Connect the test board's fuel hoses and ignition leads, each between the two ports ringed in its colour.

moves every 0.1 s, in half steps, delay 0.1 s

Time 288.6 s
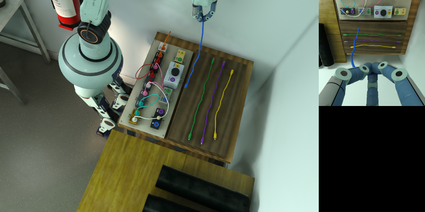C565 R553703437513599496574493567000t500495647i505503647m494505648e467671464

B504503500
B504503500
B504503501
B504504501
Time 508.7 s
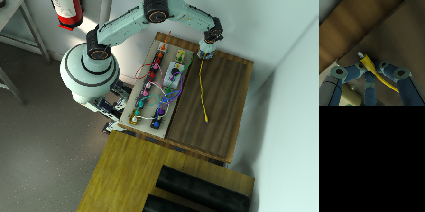C565 R588841493500600500503500400002t500488648i507504647m493500647e514736479

hold
hold
R498500494500502500500
R498500487
R499500481500504500500
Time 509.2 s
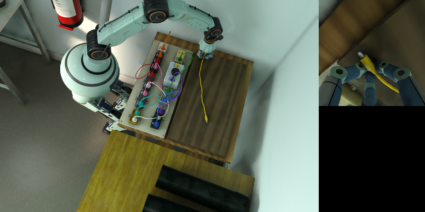C565 R588842493499600500503500400002t500488648i507504647m493500647e514736479

R499500478
R497502482500504500500
R498502487
R498500491
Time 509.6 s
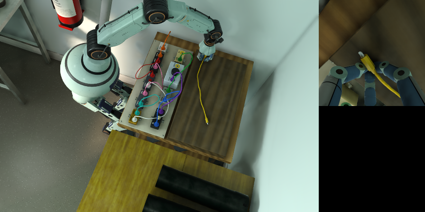C565 R588842489500600501500501400002t500488648i507504647m493500647e513735477

hold
hold
hold
Rt500484499i510506500m492509500
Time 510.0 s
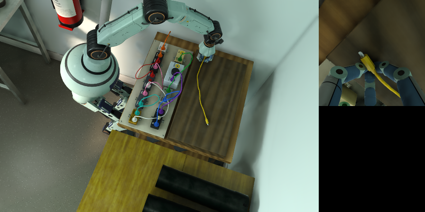C565 R588842488500600500500500400002t500488648i507504647m493500647e513735477

Rt500481501
Rt500478501i511506500m491509500
Rt500474500m492506500
Rt500474498
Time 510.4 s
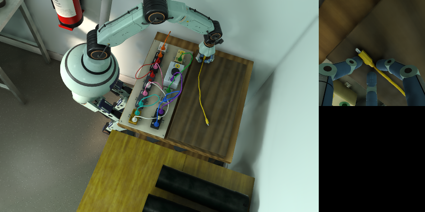C565 R588842488500600500500500400027t500470648i516510647m486508646e513735477

Rt500482498
Rt500492499
hold
hold
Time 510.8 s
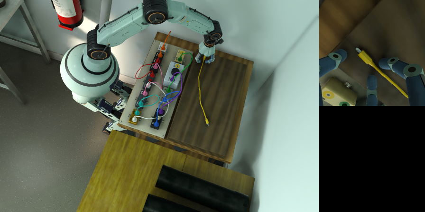C565 R588842488500600500500500400051t500444647i520511647m481511646e513735477

R500488500500514500500
R500476500500526500500
R501472494502534499500
R503474488502536499500
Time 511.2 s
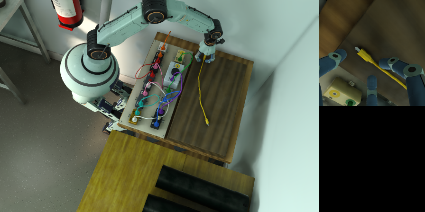C565 R588838488500600501487501401051t500444647i520511647m481511646e512734477

R502482486500528500500
R502490489500518500500
R502494493500510500500
R502498496500506500500
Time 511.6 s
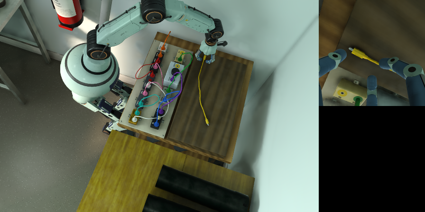C565 R588835485500600501468501405051t500444647i520511647m481511646e511733475

hold
R500500500
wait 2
Ri495497500m504497500
hold
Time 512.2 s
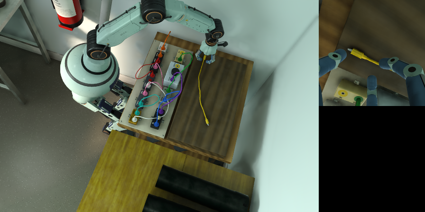C565 R588835485500600501467501406051t500444647i519511647m481511646e511733475

hold
Rm502499500
hold
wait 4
R499514498
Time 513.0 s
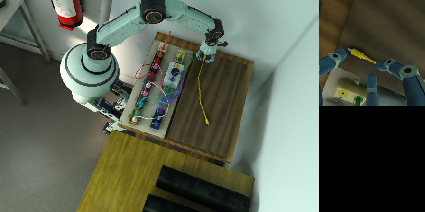C565 R588835485500600501467501406044t500444647i515509647m485508646e511733475

R499526498
R499528498
R500522500
R501516502
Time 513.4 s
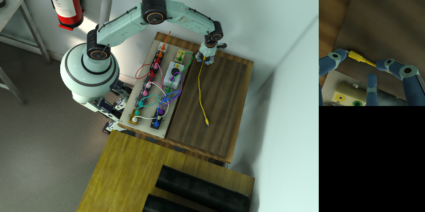C565 R588839484500600501467501406044t500444647i515509647m485508646e512734475

R500512503
R500508503
R501508502
hold
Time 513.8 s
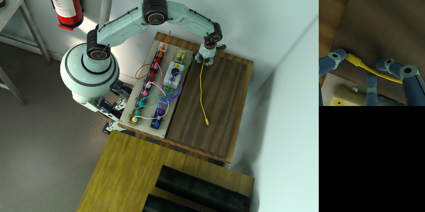C565 R588842485500600501467501406045t500444647i515509647m485508646e513735475

hold
hold
Ri499499500m502499500
Rt500501501i497498500m503498500
hold
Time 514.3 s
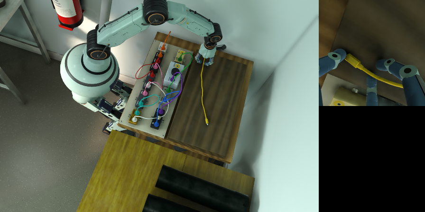C565 R588842485501600501467501406044t500443647i514508647m486508646e513735475

Ri497498500m503498500
Ri497498500m503498500
Rt500501500i497498500m503498500
Rt500501499m503499500
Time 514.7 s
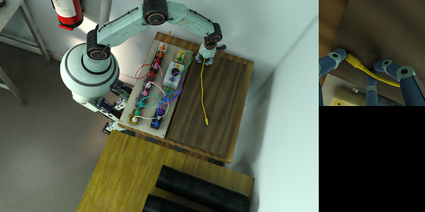C565 R588842485501600501467502406038t500443647i511506647m489506647e513735475

hold
Rt500501499
Ri499500500
hold
Rt500501501i498500500
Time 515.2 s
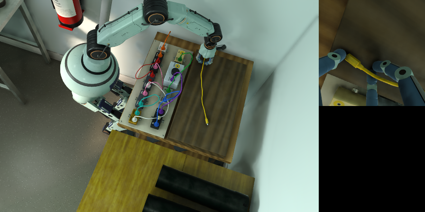C565 R588842485501600501467501406035t500443646i509505647m492505647e513735475

Rt500502501
Rt500503502i499500499
R499502498510498497500t500506500i501500500
R495500494542496489500
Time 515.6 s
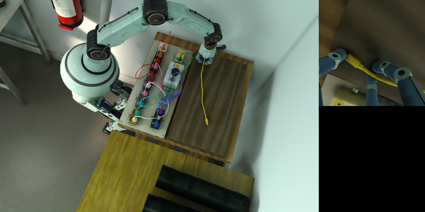C565 R588842485501600501467501406034t500444647i507505647m492505647e513735476

R493496488571492478500
R495496484582492473500t500505500
R500496483586492472500t500505500
R503498483580492474500t500505500
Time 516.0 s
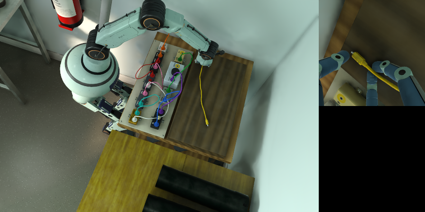C565 R587842485511589543474545414030t500450647i508505647m492505646e511734465

R504498485566492479500t500505500
R503498490542490486500t500505500
R503498498518490494500t500505500
R500498500506492498500t500505500
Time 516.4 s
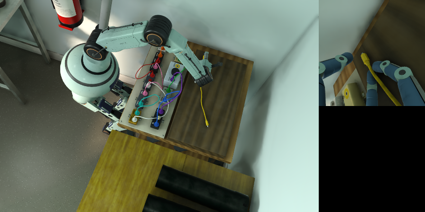C565 R588840483517558580487582444026t500457647i508505647m492505646e517744453

R500498500t500505500
Rt500505500
Rt500505500
Rt500505500
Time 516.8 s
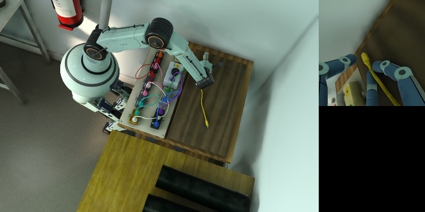C565 R588840483515556582490583445022t500463647i508505647m492505646e518745452

Rt500505500
Rt500505500
Rt500505500
R500498500t500505500
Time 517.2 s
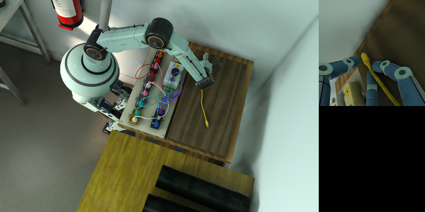C565 R588840483515556582490583445017t500469647i508505647m492505646e518745452

Rt500505500
Rt500505500
Rt500505500
R500496500t500506500
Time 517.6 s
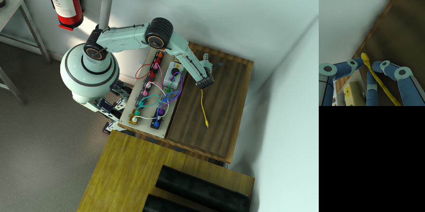C565 R588840483515556582490583445013t500476647i508505647m492505646e518745452

R500490500t500505500
R500480500t500505500
R500470500t500505500
R500474500t500505500
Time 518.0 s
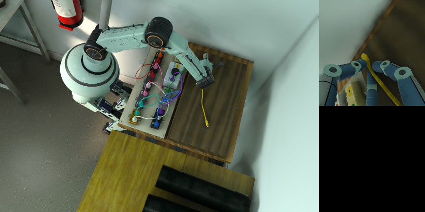C565 R588838483515556582490583445009t500482647i508505647m492505646e517744452

Rt500505500
Rt500501499i498499499m501499499
Rt500505497i492496496m507495496
Rt500509495i487493493m512492493
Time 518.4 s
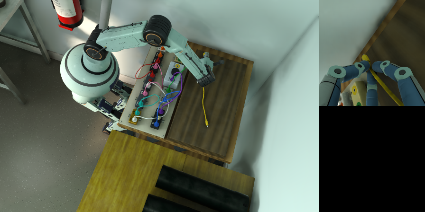C565 R588834483515556582490583445006t500487647i508505647m492505646e516742453

Rt500503501i500500501m500500501
Rt500502501
hold
hold
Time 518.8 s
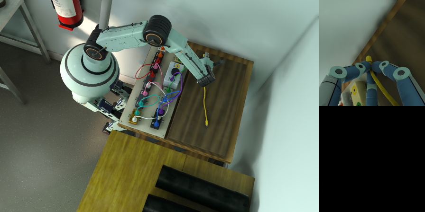C565 R588834483515556582490583445004t500489647i508505647m492505647e516742453

Ri499499499
hold
hold
hold
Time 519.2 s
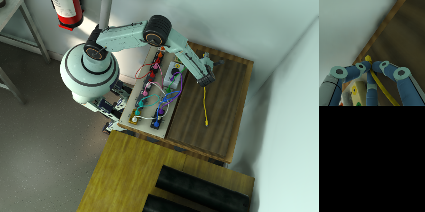C565 R588834483515556582490583445004t500489647i508505647m492505647e516742453

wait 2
R499492508486496501500
R496484518468492501500
R495478526454486501500
R494476529445482503500
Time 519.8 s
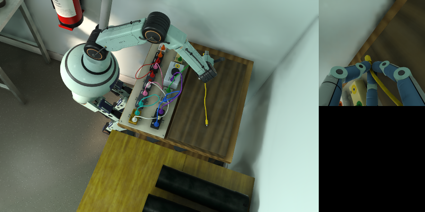C565 R587833485513564575492577436004t500489647i508505647m492505647e514738456

R492474530442480505500
R489474533444478504500
R477478537442476503500
R461484538444476501500
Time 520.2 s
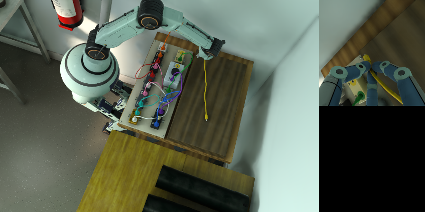C565 R585828490502590544502544410004t500489647i508505647m492505647e508730467

R442488540446476497500
R430492539454476494500
R424496531470484497500
R422498522486492501500
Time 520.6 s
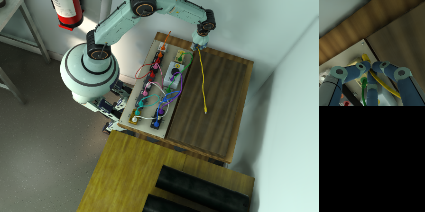C565 R574826498500600507520507402005t500489647i508505647m492506647e499723477

R439506505496496501500
R459512491
R481516484
R497514482
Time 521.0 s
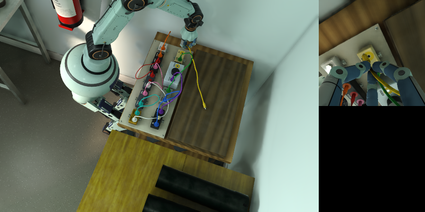C565 R560827499501600500524500403005t500489647i508505647m492506647e490718477

R505510486
R502506493
hold
hold
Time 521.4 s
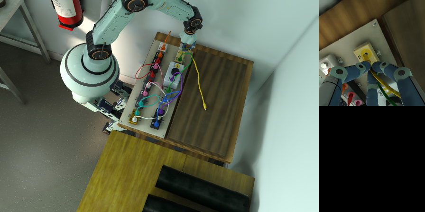C565 R560829496500600501524501403005t500489647i508505647m492506647e491718476

hold
R500500500497500500500
R498500501490500497500
R497500502484500495500
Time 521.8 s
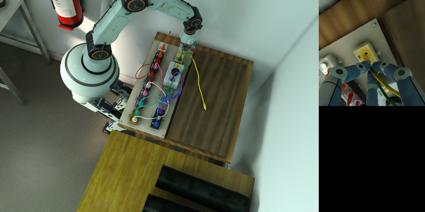C565 R560829496500600500524500403005t500489647i508505647m492506647e491718476

R497500502484500492500
R498502501488500494500
R500502500492500496500
hold
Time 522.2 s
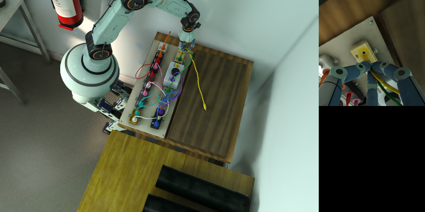C565 R560829496505599489524488404005t500489647i508505647m492506647e490718478

hold
hold
R501500502
R502502503
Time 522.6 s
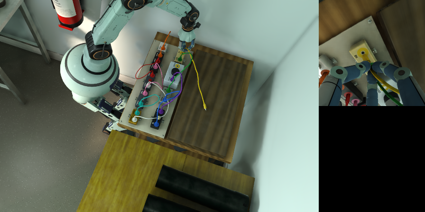C565 R560830496506599488524487404005t500489647i508505647m492506647e490718478

R501504502
R499508498
R496510495
R498510497
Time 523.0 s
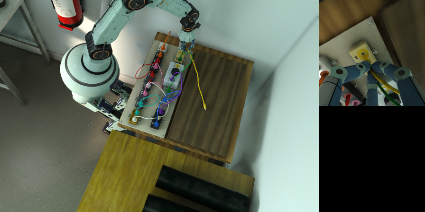C565 R560831496506599488524487404005t500489647i508505647m492506647e490718479

R500512503
R503512508
R500514507
R499516506t500501500
